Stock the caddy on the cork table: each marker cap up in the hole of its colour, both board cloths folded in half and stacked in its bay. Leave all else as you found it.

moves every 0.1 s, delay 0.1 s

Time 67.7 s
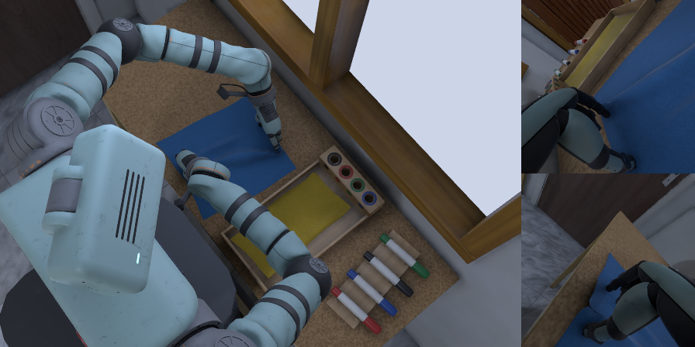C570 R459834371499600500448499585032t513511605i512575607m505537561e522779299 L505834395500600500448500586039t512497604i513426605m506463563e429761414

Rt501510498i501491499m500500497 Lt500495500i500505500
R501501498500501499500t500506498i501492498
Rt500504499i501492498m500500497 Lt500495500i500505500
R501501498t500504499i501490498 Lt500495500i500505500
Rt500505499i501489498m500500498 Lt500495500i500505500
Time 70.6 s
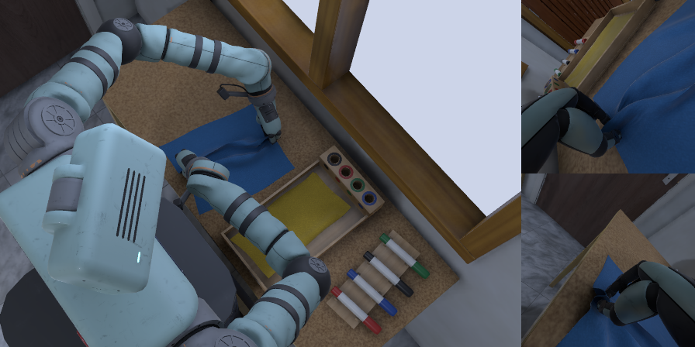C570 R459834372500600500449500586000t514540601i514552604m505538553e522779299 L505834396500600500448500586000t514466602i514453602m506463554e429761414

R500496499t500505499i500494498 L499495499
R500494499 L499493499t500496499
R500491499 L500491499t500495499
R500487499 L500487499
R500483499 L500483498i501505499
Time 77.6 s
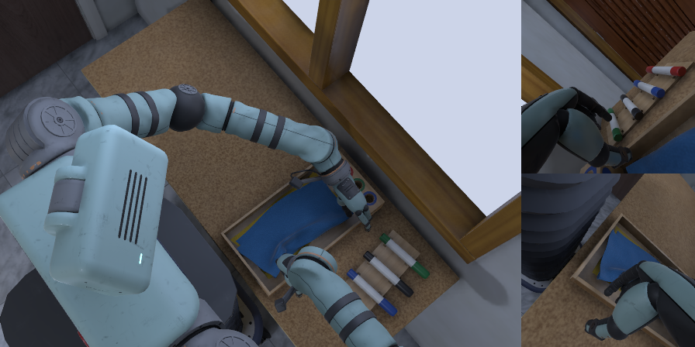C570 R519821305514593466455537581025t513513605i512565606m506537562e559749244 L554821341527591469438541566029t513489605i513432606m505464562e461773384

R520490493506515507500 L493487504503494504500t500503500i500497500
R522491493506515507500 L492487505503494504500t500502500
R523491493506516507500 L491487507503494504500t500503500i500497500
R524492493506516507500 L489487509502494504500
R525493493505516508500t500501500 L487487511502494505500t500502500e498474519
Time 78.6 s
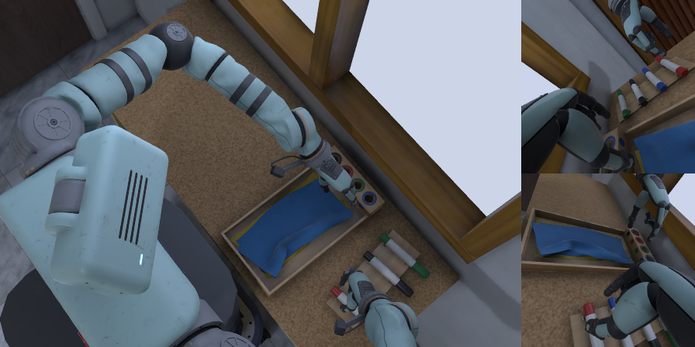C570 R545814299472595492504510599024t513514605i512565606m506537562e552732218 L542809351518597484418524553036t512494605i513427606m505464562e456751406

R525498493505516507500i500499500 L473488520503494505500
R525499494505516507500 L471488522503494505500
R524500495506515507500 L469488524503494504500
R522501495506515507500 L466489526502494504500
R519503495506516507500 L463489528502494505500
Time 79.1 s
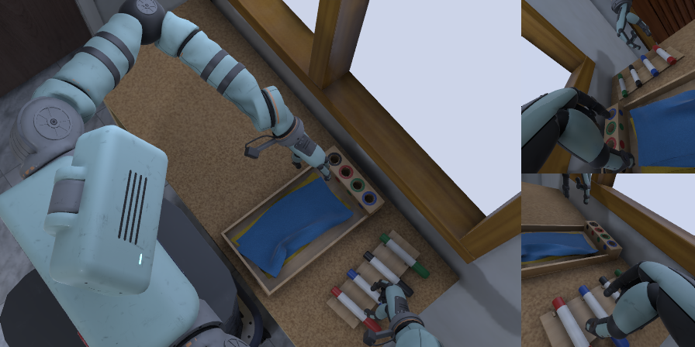C570 R560814296459590512533502595023t513514605i512564606m506537562e549733213 L526803364512599492411514544036t512494605i513427606m505464562e443744416

R517504495506516507500 L461489529503495505500
R515505495506515507500 L459489530503495505500
R513506496505514507500e491520493 L458490531503495505500
R510506497505514506500e490521493 L459491530502495504500
R507507497504513505500e490520494 L460492529502495504500
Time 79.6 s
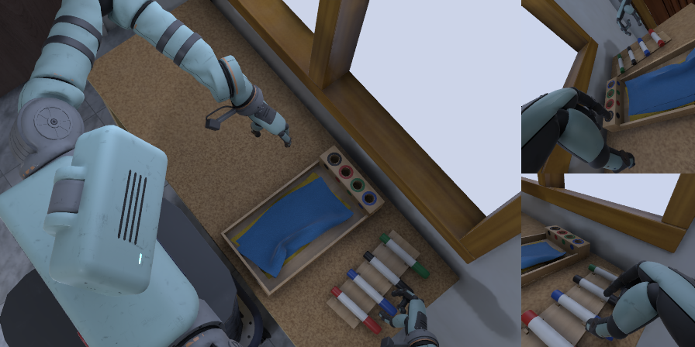C570 R569817294453581534558500581023t513514605i513564606m506537562e545741209 L505797380504600498406505535036t512494605i513427606m505464562e422734424

R504506498503510504500e491518496 L462492527502496503500
R502506499502506503500 L466494524501498502500
R501505500502503501500 L470495521500499502500
R501505500 L474495519
R500503500500501500500 L482496513
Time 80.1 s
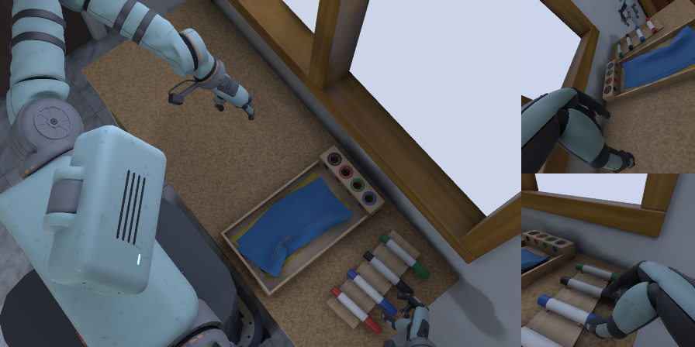C570 R571821294453577544568500573023t513514605i513564606m506537562e541749207 L486794393500600500404500530036t512494605i513427606m505464562e401724424

Re498504500 L491498505
L497499501
hold
hold
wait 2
R498498500
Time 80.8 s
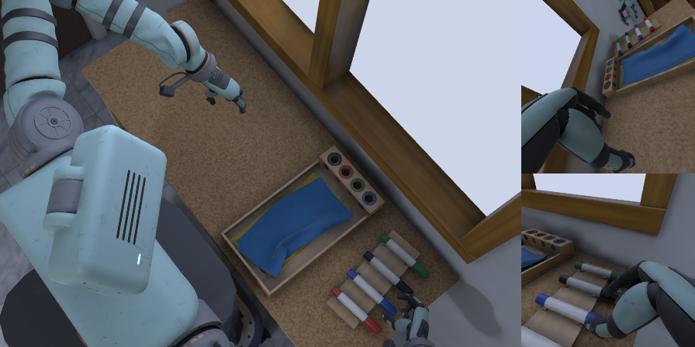C570 R571822294453577544569500573023t513514605i513564606m506537562e540751207 L482794396500600500405500530036t512494605i513427606m505464562e396721423

hold
R499498500
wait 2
R496506502
R494514504
R495517504
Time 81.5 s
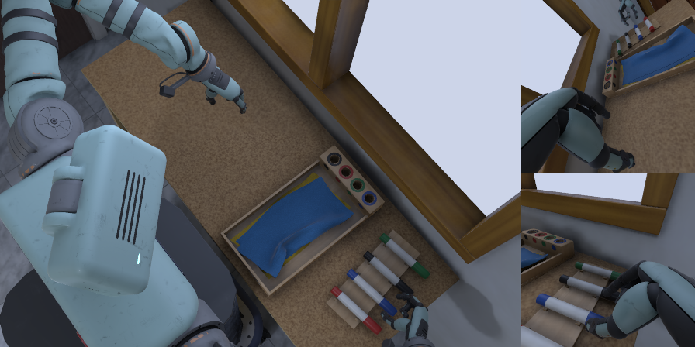C570 R571823295453577544569500573023t513514605i513564606m506537562e540752208 L482794396500600500405500530036t512494605i513427606m505464562e396721423

R496517503
R497514501
R498510500
R499505500
hold
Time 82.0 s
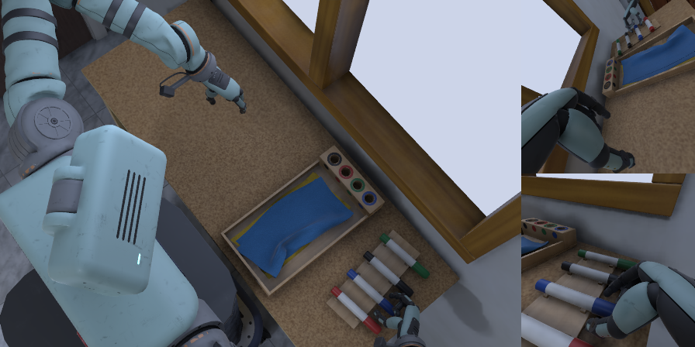C570 R569832296453577544569500573023t513514605i513564606m506537562e538759210 L483794396500600500405500530036t512494605i513427606m505464562e396721423

R499499500
Rt500503500i500496500
Rt500505500i500494500
Rt500505500i500494500
Rt500505500i500494500
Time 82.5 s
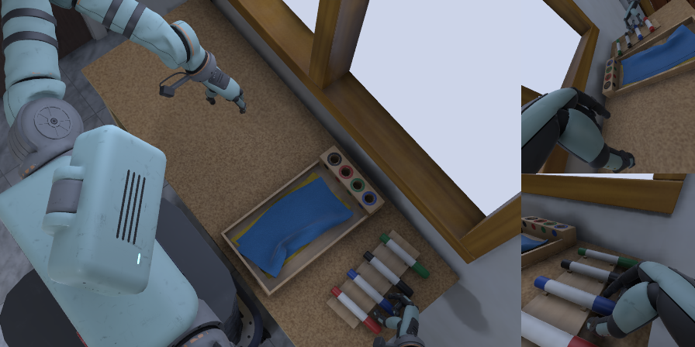C570 R569833296453577544569500573020t513516605i513561606m506537562e538760210 L482794396500600500405500530036t512494605i513427606m505464562e396721423

Rt500505500i500494500
Rt500505500i501494500
Rt500505500i501493500
Rt500505500i500498500
Rt500501499i500497499
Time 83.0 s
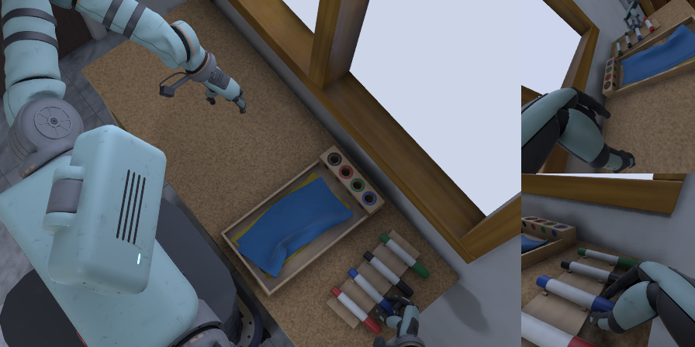C570 R569832296453577544569500573009t513523605i513554606m506537562e538760210 L482794396500600500405500530036t512494605i513427606m505464562e396721423

Rt500505499i501493498m500500499
Rt501509497i502488496m500500497
Rt501511497i502487496
Rm500500497
Rt501512497m500500497
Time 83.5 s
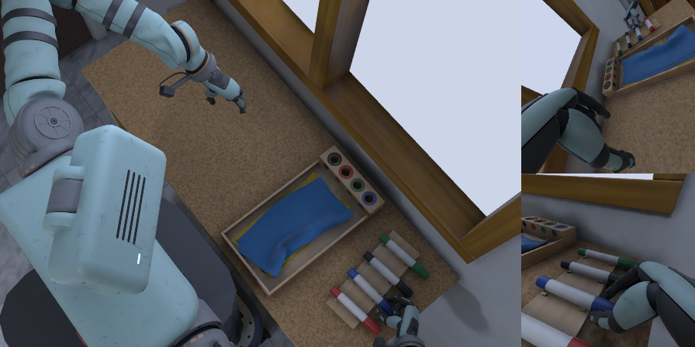C570 R569832296453577544569500573008t513524605i513552606m506537560e538760210 L482794396500600500405500530036t512494605i513427606m505464562e396721423

hold
Rm500500497
hold
R499497500
R499491500m500500498
R500483500500499499500
R501476503498498496500
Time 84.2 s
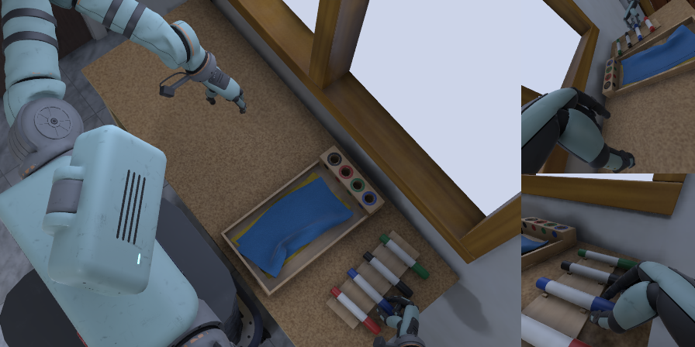C570 R569831296453577544569500572007t513524605i513552606m506537555e538759210 L482794396500600500405500530036t512494605i513427606m505464562e396721423

R501472506495497492500t500512497m500501498
R500471509493496488500
R501472512493495486500
R501479510495496489500
R500485507496498493500
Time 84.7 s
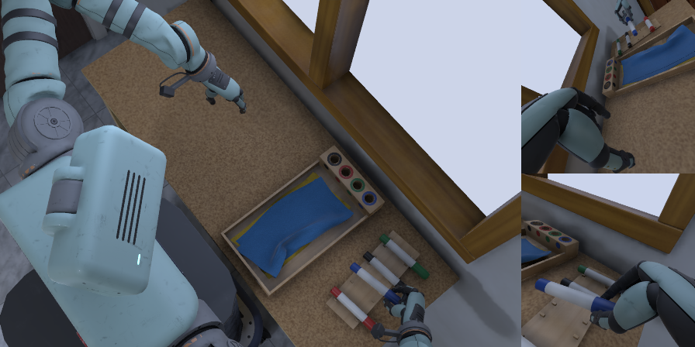C570 R570818300465587534564495577008t512524605i513552606m506538553e547739212 L482794396500600500405500530036t512494605i513427606m505464562e396721423

R499488506496498494500
R498488506497498495500
R498488508497498494500
R498485512495497490500
R500480517493496486500
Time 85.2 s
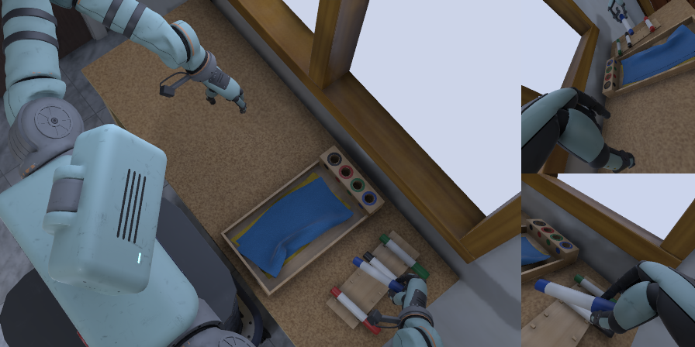C570 R571811304475593527559493580008t512524605i513552606m506538553e551730216 L483794396500600500405500530036t512494605i513427606m505464562e396721423

R500478521492496485500
R499478524492496485500
R498479525493496485500
R497482525493495485500
R496484525492495484500t502511496
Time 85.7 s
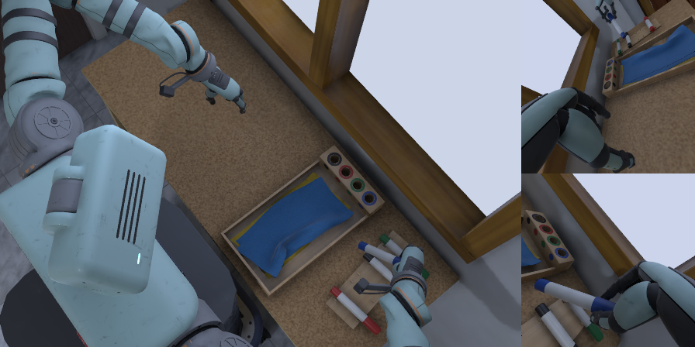C570 R572801315500599513551489586008t512524605i513552606m506538553e553734220 L482794396500600500405500530036t512494605i513427606m505464562e396721423

R496486525492495484500
R495488526492495485500
R494489526492496485500
R493491526492496485500
R492493526492495485500e508509537
